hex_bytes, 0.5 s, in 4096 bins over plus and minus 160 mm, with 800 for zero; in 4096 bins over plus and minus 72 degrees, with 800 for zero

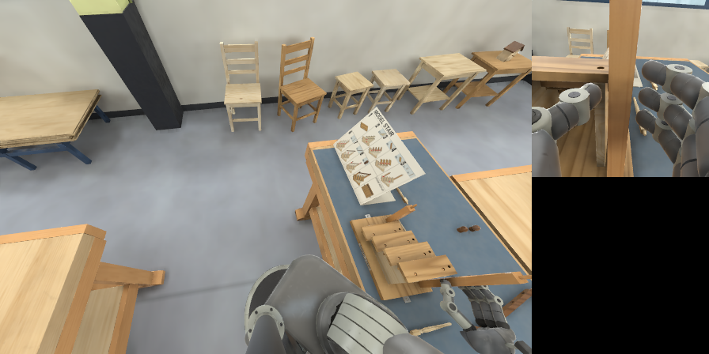R 623 694 22, -13 0 99, 99 0 13, 39, tips 0 -32 176, 30 30 178, 0 30 178, -30 30 178. Base. Camera 867, 0 84 54, 100 0 0

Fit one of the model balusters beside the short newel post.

8007F96EC800800800BD3800800800800800800800800800800800800800800800
